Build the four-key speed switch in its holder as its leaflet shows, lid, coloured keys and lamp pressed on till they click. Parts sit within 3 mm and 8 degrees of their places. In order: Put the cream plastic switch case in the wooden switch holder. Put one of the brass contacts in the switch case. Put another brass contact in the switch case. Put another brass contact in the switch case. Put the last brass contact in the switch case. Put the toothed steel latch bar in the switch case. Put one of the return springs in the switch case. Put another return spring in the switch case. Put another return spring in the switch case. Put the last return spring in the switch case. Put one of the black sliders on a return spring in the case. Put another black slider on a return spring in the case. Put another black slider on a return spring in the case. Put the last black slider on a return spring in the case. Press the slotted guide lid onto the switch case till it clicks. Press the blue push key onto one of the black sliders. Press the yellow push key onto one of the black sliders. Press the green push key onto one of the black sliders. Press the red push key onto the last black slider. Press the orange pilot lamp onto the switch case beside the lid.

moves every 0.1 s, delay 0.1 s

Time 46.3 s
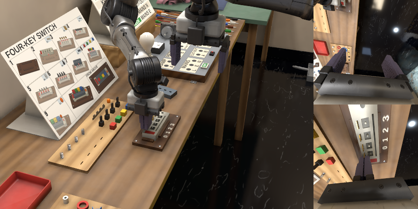C532 R491669495500600500594500465001e468610572 L522598452500600500594500465094e603559444

R500505500
R500505500
R500504500
hold
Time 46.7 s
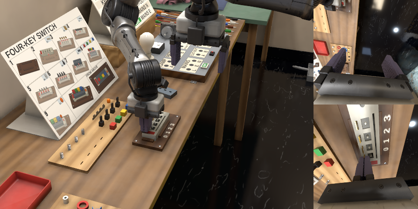C532 R491671495500600500594500465001e469610572 L522598452500600500594500465094e603559444

hold
hold
hold
R500500500500500500510
R500500500500500500508
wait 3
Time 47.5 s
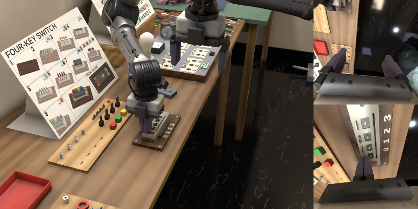C532 R491671495500600500594500465007e469610572 L522598452500600500594500465094e603559444

hold
R500498500e497498499
R500494500e495497500
R497490502
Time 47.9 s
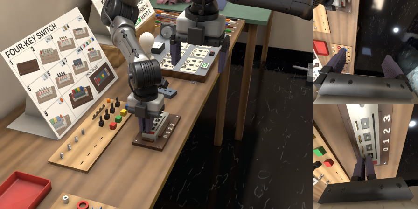C532 R491670495500600500594500465007e468609572 L522598452500600500594500465094e603559444

R492486507
R483488514500500500503
R473493521
R467497526
